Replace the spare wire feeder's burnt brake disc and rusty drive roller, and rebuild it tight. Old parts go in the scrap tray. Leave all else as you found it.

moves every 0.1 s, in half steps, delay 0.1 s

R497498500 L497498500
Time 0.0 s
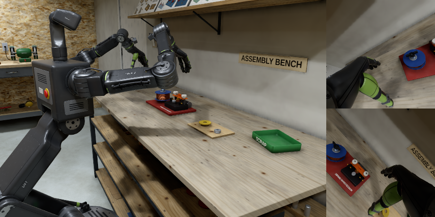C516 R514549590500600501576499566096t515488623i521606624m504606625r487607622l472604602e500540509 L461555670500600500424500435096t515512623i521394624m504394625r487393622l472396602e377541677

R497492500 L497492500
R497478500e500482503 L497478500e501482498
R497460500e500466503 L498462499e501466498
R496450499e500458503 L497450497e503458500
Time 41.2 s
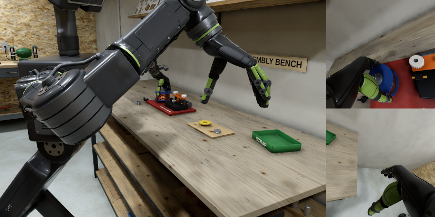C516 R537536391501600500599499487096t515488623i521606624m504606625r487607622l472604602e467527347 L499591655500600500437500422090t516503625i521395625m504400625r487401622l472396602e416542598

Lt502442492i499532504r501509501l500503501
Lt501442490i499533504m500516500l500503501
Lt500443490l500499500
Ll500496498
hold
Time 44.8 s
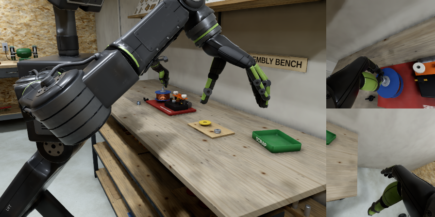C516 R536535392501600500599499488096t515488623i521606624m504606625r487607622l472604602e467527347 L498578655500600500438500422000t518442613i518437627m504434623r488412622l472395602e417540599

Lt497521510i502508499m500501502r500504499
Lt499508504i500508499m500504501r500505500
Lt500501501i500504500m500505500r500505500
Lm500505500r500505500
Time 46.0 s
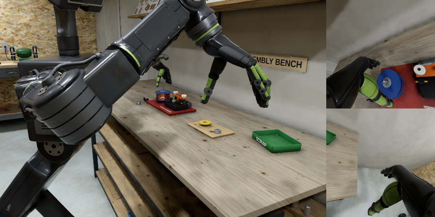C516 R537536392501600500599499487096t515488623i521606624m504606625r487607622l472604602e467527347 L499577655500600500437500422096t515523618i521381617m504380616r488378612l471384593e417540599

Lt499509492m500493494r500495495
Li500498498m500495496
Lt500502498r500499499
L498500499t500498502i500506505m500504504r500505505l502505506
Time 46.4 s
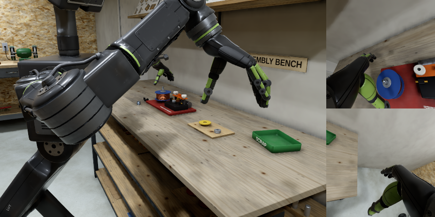C516 R537536392501600500599499487096t515488623i521606624m504606625r487607622l472604602e467527347 L499577655500600500437500422096t515535607i521370608m504370608r487369604l470378587e417540599

L497520497t500489509i500513510m500511510r500512510l502510510
L493544499t500488509i500513510m500512510r500513510l502505505
L493554499t500490507i500506504m500511508r500506504l500504504
L496550499t500494503i500505503r500506504
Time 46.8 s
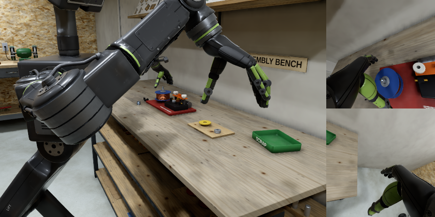C516 R537536392501600500599499487096t515488623i521606624m504606625r487607622l472604602e467527347 L498584655500600500437500422096t515525616i521383617m504381618r488381614l472386595e416541598

L498536499t500496502
L498524499i500506503m500503500
L500510497t500506496i500501501m500500499
Lt500502499m500499500
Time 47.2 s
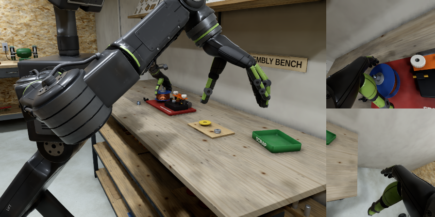C516 R537536392501600500599499487096t515488623i521606624m504606625r487607622l472604602e467527347 L498591655500600500437500422096t515520619i521388620m504387621r488385617l471388597e416541598

Lt500489504i500505502m500503501
Lt500499501i500499500m500500501
L498498499t500496501i500501500m500501500
Lt500505498i500497499m500498500
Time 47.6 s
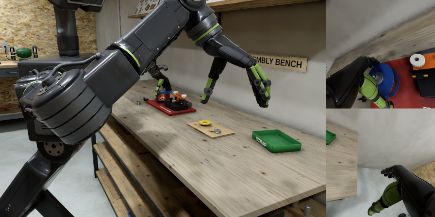C516 R537536392501600500599499487096t515488623i521606624m504606625r487607622l472604602e467527347 L498591655500600500437500422096t515518619i521388621m504387621r488385617l471388597e416541598

Lt500501499
Li500498499
Lt500496503i500506504m500505503r500505503l500504503
hold
Lt500496503i500507504m500506503r500505503l500504503
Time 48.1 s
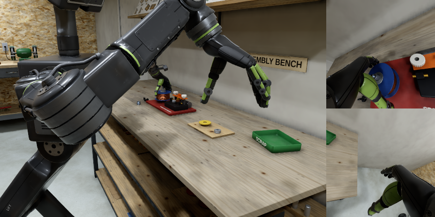C516 R537536392501600500599499487096t515488623i521606624m504606625r487607622l472604602e467527347 L498591655500600500437500422096t515518620i521389622m504389623r488388619l471390598e416541598

Lt500495503i500506503m500506502r500505502l501506504
Lt500493503i500502501m500505501r500506501l501506504
Lt500493502i500501500m500505500r500505501l500505503
Lt500493502m500505500r500506500l500503502
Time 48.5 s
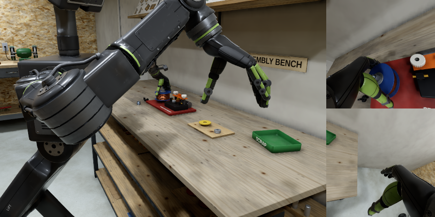C516 R537536392501600500599499487096t515488623i521606624m504606625r487607622l472604602e467527347 L498591655500600500437500422096t515511623i521392624m504396625r488395621l472397603e416541598

Lt500498500m500505500r500505500l500503502
Lt500494500i500499500m500506500r500505500
Lm500500501r500505500l500503502
Lm500499500r500501500
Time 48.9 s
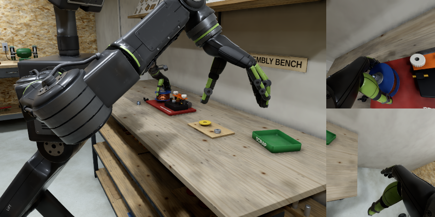C516 R537536392501600500599499487096t515488623i521606624m504606625r487607622l472604602e467527347 L498592655500600500437500422095t515506624i521392623m504400625r488400621l472400605e416541598

Lt500482502i500512503m500507500r500503501l500501500
Lt501460499i499524505m500515500r500505501
Lt503442491i499532505m500520500r500510501
Li499528504
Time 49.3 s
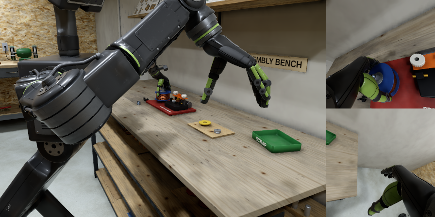C516 R537536392501600500599499487096t515488623i521606624m504606625r487607622l472604602e467527347 L498592655500600500437500422087t516501625i521397624m503402625r487401622l473405607e416541598

Lt502442487i499531504m501521498r501510501l500499500
hold
Li498532504
hold
Lt499445488r501510501
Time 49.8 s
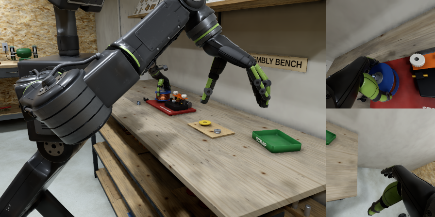C516 R537536392501600500599499487096t515488623i521606624m504606625r487607622l472604602e467527347 L498592655500600500437500422085t518498624i521396624m503402625r487402622l473404607e416541598

L498494499500500500500
hold
L498496499t499443488r502510501
hold
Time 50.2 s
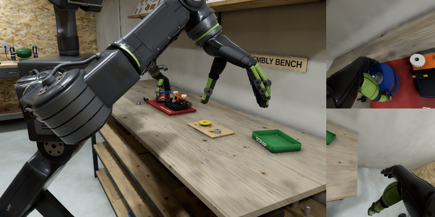C516 R537536392501600500599499487096t515488623i521606624m504606625r487607622l472604602e467527347 L498592655500600499437500422086t517500624i521396625m503402625r487402622l473404607e416541598

hold
hold
Lt498442487i499531504m502520499
hold
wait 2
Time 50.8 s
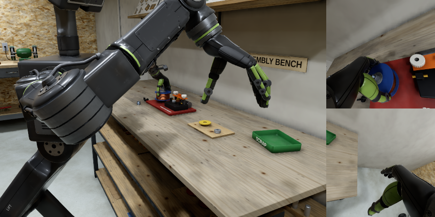C516 R537536392501600500599499487096t515488623i521606624m504606625r487607622l472604602e467527347 L498592655501600500437500422085t515499624i522397625m504402625r488402622l473404607e416541598

hold
L497488497
L497480497
L498470499
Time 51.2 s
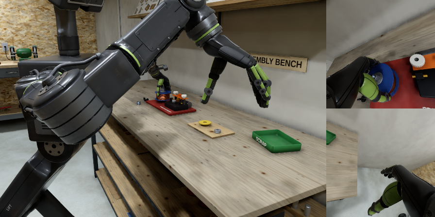C516 R537536392501600500599499487096t515488623i521606624m504606625r487607622l472604602e467527347 L498591655500600499437500422085t514500624i522397625m504402625r488401622l473404607e416541598

L497460497
L497458497
L497460497t502443488i497530504
L498466499
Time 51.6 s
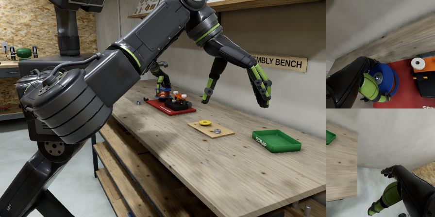C516 R537536392501600500599499487096t515488623i521606624m504606625r487607622l472604602e466527347 L498586655500600499437499422086t514500624i522396625m504402625r488401622l473404607e416540598

L497464500
Le503506500
L498480499
L497486497
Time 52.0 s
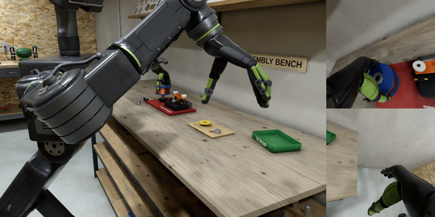C516 R537536392501600500599499487096t515488623i521606624m504606625r487607622l472604602e466527347 L498583655500600499437499422086t515500624i522396625m504402625r488401622l473404607e416541598

hold
hold
L497482500498500499500i496530504m502521499
L497476500497500497500
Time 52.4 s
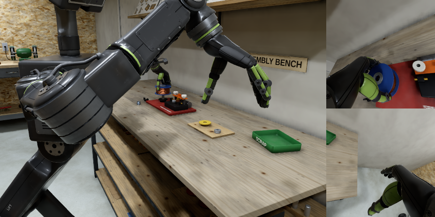C516 R537536392501600500599499487096t515488623i521606624m504606625r487607622l472604602e466527347 L498582655500600498437499422086t515500624i522396625m504402625r488401622l473404607e416541598

L496468499497500497500
L496462499
L498460499
L498460499
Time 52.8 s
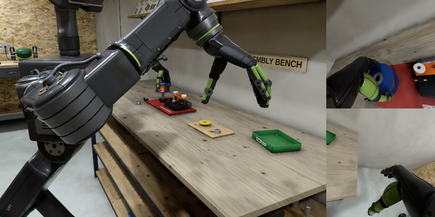C516 R537536392501600500599499487096t515488623i521606624m504606625r487607622l472604602e466527347 L498578655501600496437498422086t516500624i521396625m504402625r488402622l473404607e417541598

L497458497
L497460497
L497470497
hold
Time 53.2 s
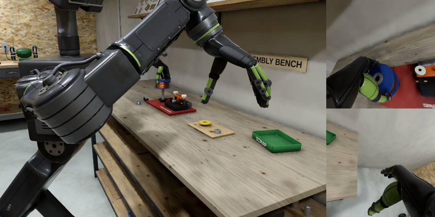C516 R537536392501600500599499487096t515488623i521606624m504606625r487607622l472604602e466527347 L498572655501600497437498422086t515500624i521396625m504402625r488402622l473404607e417540599

hold
Lt502441487i497529504
hold
L500480497
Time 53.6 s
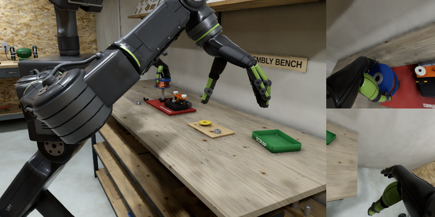C516 R537536392501600500599499487096t515488623i521606624m504606625r487607622l472604602e466527347 L498572655501600497437498422086t515500624i521396625m504402625r488402622l473404607e418540599

L498470496
L492460488503496500500
L481456476503490500500
L465468458500482500500
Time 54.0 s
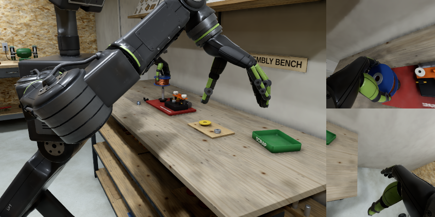C516 R537536392501600500599499487096t515488623i521606624m504606625r487607622l472604602e466527347 L496567653502600497440499420086t514500624i521396625m504402625r488402622l473404607e416539598

L452486442500476500500
L440496429500470500500e436508476
L435502422500466500500e436512473
L435512419499464502500
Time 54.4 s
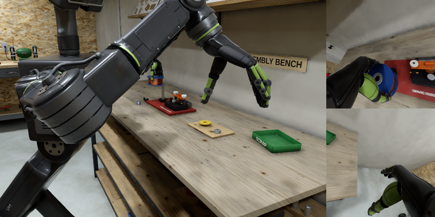C516 R537535392501600500599499487096t515488623i521606624m504606625r487607622l472604602e466527347 L485567639503600498459500409086t514500624i521396625m504402625r488402622l473404607e403540593

L436526421499466502500i497528504
L446548431499472502500
L455568445499476502500
L469578462499484502500e469520478
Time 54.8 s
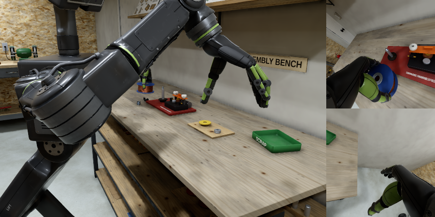C516 R536536392501600500599499487096t515488623i521606624m504606625r487607622l472604602e466527347 L473578625503600498480499402086t514500624i521396625m504402625r488402622l473404607e391542587

L481578476500490503500
L492568485
L495556490500498500500
L497540495500498500500
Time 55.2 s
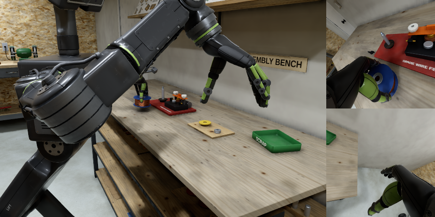C516 R537535392501600500599499487096t515488623i521606624m504606625r487607622l472604602e467527347 L470595621503600498484499401086t514500624i521396625m504402625r488402622l473404607e388545584

L498526496t504442488i497527504
L500508497
L500496497
hold
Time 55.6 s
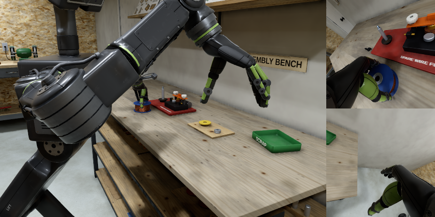C516 R536535392501600500599499487096t515488623i521606624m504606625r487607622l472604602e466527347 L470599621503600498485499401086t516500624i521396625m504402625r487402622l473404607e389546584

hold
L500496500
L500498500
L500496497t501441487i497526504
hold
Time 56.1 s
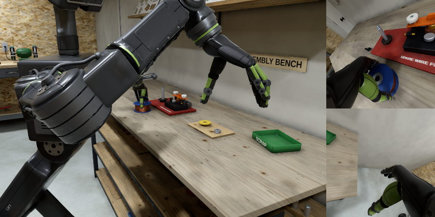C516 R536535392501600500599499487096t515488623i521606624m504606625r487607622l472604602e467527347 L470599621503600498485499401086t516500624i521396625m504402625r487402622l473404607e389546584

hold
hold
L500498497
hold
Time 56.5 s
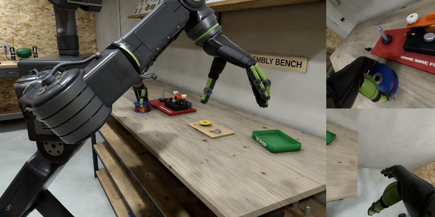C516 R536535392501600500599499487096t515488623i521606624m504606625r487607622l472604602e467527347 L470600621503600499485499401086t516500624i520396625m504402625r487402622l473404607e389546584

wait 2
L500500497
L500502497
hold
Lt500443487i498526504r502511501
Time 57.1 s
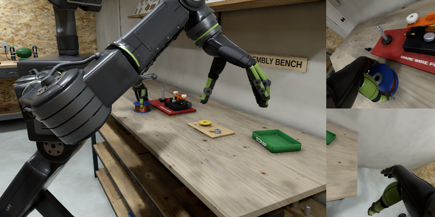C516 R536535391501600500599499487096t515488623i521606624m504606625r487607622l472604602e467527347 L470600621504600499485499401085t516499624i520395624m504402625r487401622l473404607e389546584

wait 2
L500504497t499456494i498520504m502516499r501509501
Lt499485500i499506502m501506500r501503501
L500502497t500501500i500499500m500499500r500499500l500499500
L500498500t500503500i500499500m500498501r500497500l500497499e500508500
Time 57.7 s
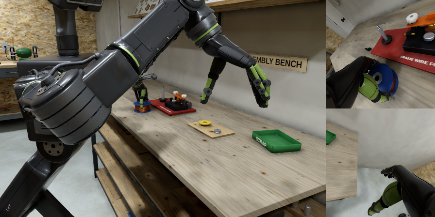C516 R536535391501600500599499487096t515488623i521606624m504606625r487607622l472604602e467527347 L470600621503600499485500401090t516500624i521392623m503400625r487400622l473404606e389546584

L500472500t500505500i500498499m500497501r500496500l500496498
L503442503498502499500t500517496i500488491m501485494r500484494l499486492
L515418519498506493500t498525489i500480486m501483491r501486494l500487492
L528414538496510489500t500517492i500490493m501486492r500490495
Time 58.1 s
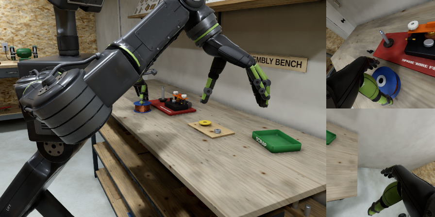C516 R536535392501600500599499487096t515488623i521606624m504606625r487607622l472604602e467527347 L471590623505600498483499401096t515518620i521382616m504386620r487386617l472392600e389545585

L542428558495516482500t500505496i500501501m500497498l500495496e521506516
L550448573494520476500t502498501i500507505m500502501l499496497e531518519
L557460581495522472500e537518522
L558468582495522472500e549518526
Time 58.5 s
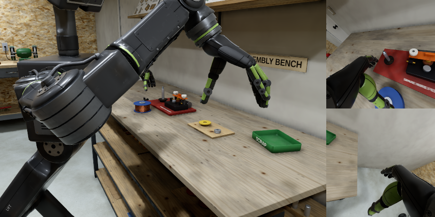C516 R536536391501600500599499487096t515488623i521606624m504606625r487607622l472604602e467527347 L481578635518598492471498404096t516523617i521383617m504382618r487383615l472387596e393546588

L558484582495522472500t499500500l500499499
L556508578497520473500
L544544562497516479500
L530572542499510486500
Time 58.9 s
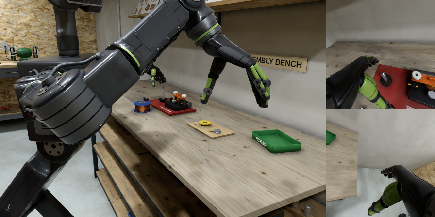C516 R537535392501600500599499487096t515488623i521606624m504606625r487607622l472604602e467527347 L495579654535592483455501411096t515523617i521384618m504383619r487383615l472387596e407551594

L514572520499504492500
L503556503
L498530496
L498510496
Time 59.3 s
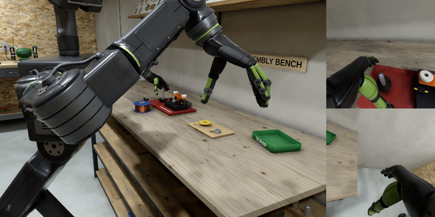C516 R537535392501600500599499487096t515488623i521606624m504606625r487607622l472604602e467527347 L497591657539590481453502412096t515523617i521384618m504383619r487383615l472387596e408554594

hold
hold
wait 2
Lm500501501
Lt500498502i499503502m500519502r500509503l500501500
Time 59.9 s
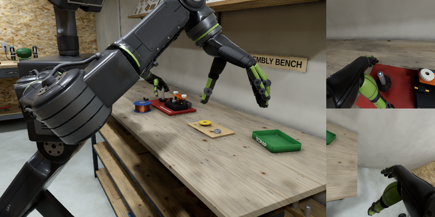C516 R537535392501600500599499487096t515488623i521606624m504606625r487607622l472604602e467527347 L497591656539590482453502412096t515523617i521384618m504383619r487383615l472387596e408554594

Lt500494504i497507504m500552491r500536502l501520510
Lt500491505i495509505m501565467r502570476l504556503
Lt500491504i496508504m502546459r503563457l507569475
Lm502520470r503533453l505546453
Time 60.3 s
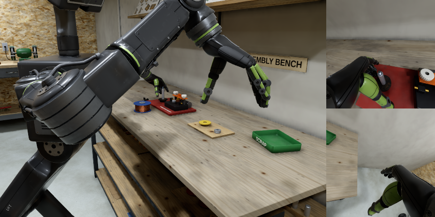C516 R537535392501600500599499487096t515488623i521606624m504606625r487607622l472604602e467527347 L497591656539590482453502412079t515515622i516392623m505451590r489453594l476446598e408554594

Lm501505488r501508477l503515463
Lm500502494l501501486
Lm500501496r500500498
L500502500t500489501i500511501r500499495l500500497
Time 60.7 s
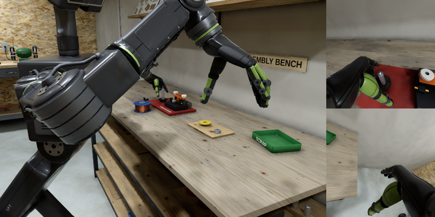C516 R537535392501600500599499487096t515488623i521606624m504606625r487607622l472604602e467527347 L497591656538590482453502412072t515512623i515395624m506456576r490461571l479462562e408554594

L500510500l500499497
L500514497t500487501i500513501
L498516499t500495500
L498520499t500499500i500502500
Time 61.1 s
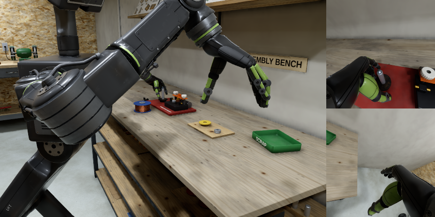C516 R537535392501600500599499487096t515488623i521606624m504606625r487607622l472604602e467527347 L497595657538590482453502412050t515498625i515410626m506457575r490460566l479461559e408555594

L500526500t500489500i500511500m500500498r500500499l500500499
L501522498t500498500i499500500m500500499r501500500l500501500
L501510498t500487500i500511500m500500498r500500499l500500499
L500500497502500501500t500503500i500495500m500500501r500500501l500500501
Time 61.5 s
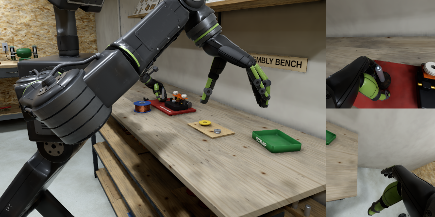C516 R537535392501600500599499487096t515488623i521606624m504606625r487607622l472604602e467527347 L497599657539590482453502412041t515492625i515415626m506457573r490460566l479461559e409556594

Le501508498
hold
hold
Lr500500499
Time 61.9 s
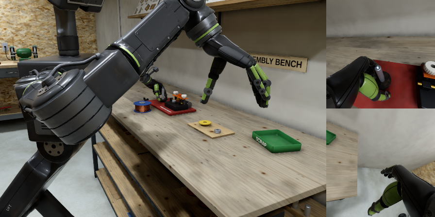C516 R537535392501600500599499487096t515488623i521606624m504606625r487607622l472604602e467527347 L497599657538591482453502412047t515495625i515411626m506457574r490460567l478461560e409557594

L498500499t500496500i500503500
L498502499
L500502497i500503500
Lt500497500i500503500
Lt500497500i500503500
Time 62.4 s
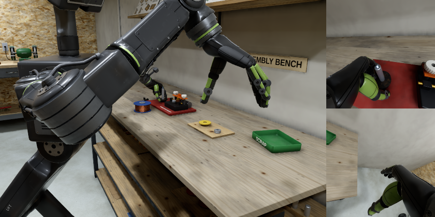C516 R537535392501600500599499487096t515488623i521606624m504606625r487607622l472604602e467527347 L497600657538591482453502412040t515491625i515415626m506457574r490460566l478461560e409557593

Lt500497500i500503500
Lt500497500i500504500
Lt500497500
Lt500497500i500504500
Lt500497500i500499500
Lt500496500
Lt500501500i500501500
Lt500497499i500506499m500500499l501500499
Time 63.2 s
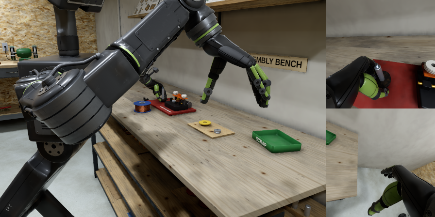C516 R537535392501600500599499487096t515488623i521606624m504606625r487607622l472604602e467527347 L497600657538591482453502412034t515486625i515418626m506457574r490460566l478461560e409557593

Lt501492499i501511499m500500497r500500497l501500497
Lt501489499i501512499
Lm500500497r500500497l501500497
Lt501488499i501513499m500500497r500500497l501500497
Lm500500497
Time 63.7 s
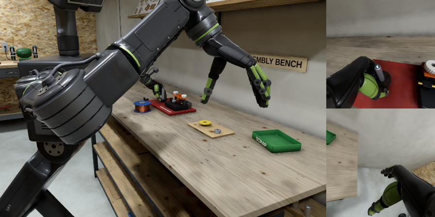C516 R537535392501600500599499487096t515488623i521606624m504606625r487607622l472604602e467527347 L497600657538591482453502412032t515484624i515420625m506456571r490460562l479461556e409557593

Lm500500497r500500497l500500498
Lm500500497r500500497l500500498
hold
Lm500500497r500499498l500499498
